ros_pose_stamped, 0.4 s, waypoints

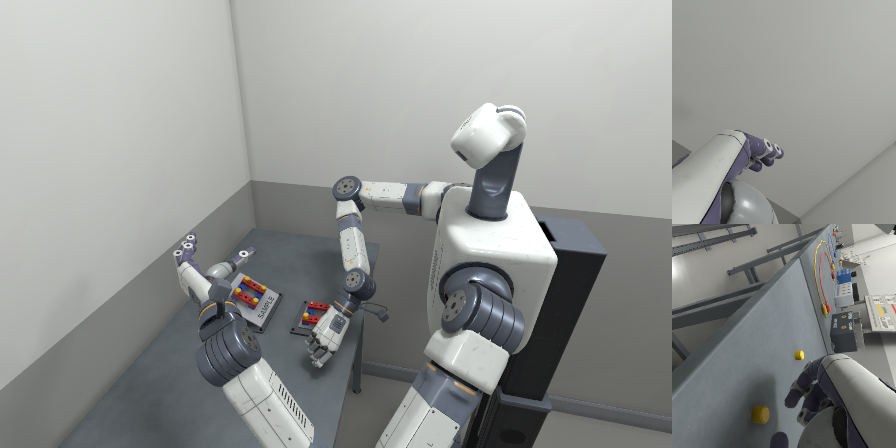R 401 60 25, 55 3 -84, -1 100 3, 13, tips 17 27 106, 17 68 108, 7 43 74, -10 40 66, -21 39 60. L 542 188 426, 3 -99 13, -99 -5 -14, 96, tips 15 12 123, 21 -106 124, 4 -106 125, -13 -107 122, -28 -104 102. Camera 204 693 784, 19 -86 -48, -97 -22 0
right_pose: {position: {x: 0.4010, y: 0.0599, z: 0.0252}, orientation: {x: 0.000, y: 0.958, z: 0.016, w: 0.286}}
right_gripper: {position: 0.0135}
right_thumb: {thumb_x: 0.0173, thumb_y: 0.0270, thumb_z: 0.1062}
right_index: {index_x: 0.0173, index_y: 0.0676, index_z: 0.1077}
right_middle: {middle_x: 0.0067, middle_y: 0.0435, middle_z: 0.0737}
right_ring: {ring_x: -0.0099, ring_y: 0.0399, ring_z: 0.0659}
right_little: {little_x: -0.0214, little_y: 0.0391, little_z: 0.0596}
left_pose: {position: {x: 0.5425, y: 0.1879, z: 0.4260}, orientation: {x: 0.441, y: -0.492, z: 0.576, w: 0.481}}
left_gripper: {position: 0.0960}
left_thumb: {thumb_x: 0.0150, thumb_y: 0.0120, thumb_z: 0.1231}
left_index: {index_x: 0.0211, index_y: -0.1056, index_z: 0.1242}
left_middle: {middle_x: 0.0040, middle_y: -0.1062, middle_z: 0.1253}
left_ring: {ring_x: -0.0126, ring_y: -0.1069, ring_z: 0.1215}
left_little: {little_x: -0.0281, little_y: -0.1044, little_z: 0.1022}

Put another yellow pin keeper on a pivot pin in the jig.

right_pose: {position: {x: 0.3987, y: 0.0626, z: 0.0179}, orientation: {x: -0.009, y: 0.958, z: 0.020, w: 0.285}}
right_gripper: {position: 0.0140}
right_thumb: {thumb_x: 0.0173, thumb_y: 0.0265, thumb_z: 0.1070}
right_index: {index_x: 0.0172, index_y: 0.0679, index_z: 0.1077}
right_middle: {middle_x: 0.0067, middle_y: 0.0435, middle_z: 0.0738}
right_ring: {ring_x: -0.0099, ring_y: 0.0399, ring_z: 0.0661}
right_little: {little_x: -0.0211, little_y: 0.0392, little_z: 0.0591}
left_pose: {position: {x: 0.5424, y: 0.1878, z: 0.4259}, orientation: {x: 0.441, y: -0.492, z: 0.576, w: 0.481}}
